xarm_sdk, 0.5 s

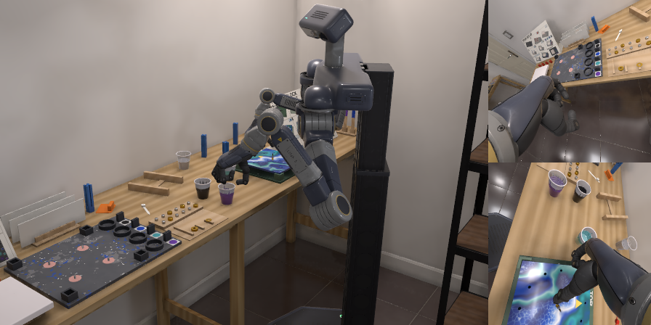R 302 -358 114, -28 -14 -95, 76 58 -31, 56, tips 15 -13 123, 21 42 63, 4 75 125, -10 38 59, -22 38 55. L 322 380 274, 0 0 -100, -100 0 0, 15, tips 17 -26 107, 17 -68 108, 6 -44 74, -10 -40 66, -21 -39 60. Base. Camera 102 1865 934, 11 -92 -36, -99 -12 0
right.set_servo_cartesian([301.8, -358.1, 114.4, -162.0, -3.4, 126.2])
right.set_gripper_position(495)
right.move_thumb(14.8, -12.5, 122.8)
right.move_index(20.6, 41.7, 63.3)
right.move_middle(3.6, 75.2, 125.2)
right.move_ring(-9.7, 37.7, 58.6)
right.move_little(-22.4, 37.7, 54.9)
left.set_servo_cartesian([322.0, 380.0, 273.8, 180.0, -0.2, -89.8])
left.set_gripper_position(133)
left.move_thumb(17.5, -25.9, 106.6)
left.move_index(17.1, -68.3, 107.6)
left.move_middle(6.3, -43.6, 73.8)
left.move_ring(-9.5, -40.0, 65.8)
left.move_little(-20.9, -38.8, 59.7)
base.move(0.0, 0.0, 0.0)

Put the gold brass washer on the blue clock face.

right.set_servo_cartesian([302.1, -358.3, 124.2, -171.4, -1.2, 107.5])
right.set_gripper_position(496)
right.move_thumb(14.8, -12.7, 123.0)
right.move_index(20.6, 41.7, 63.1)
right.move_middle(3.6, 74.9, 125.6)
right.move_ring(-10.1, 37.3, 59.0)
right.move_little(-22.1, 37.7, 54.9)
left.set_servo_cartesian([321.9, 379.9, 273.8, 180.0, -0.2, -89.8])
left.set_gripper_position(134)
left.move_thumb(17.4, -25.6, 106.6)
left.move_middle(6.3, -43.8, 73.3)
left.move_ring(-9.6, -39.9, 65.7)
left.move_little(-20.6, -38.8, 59.7)
base.move(0.1, 0.0, 0.0)
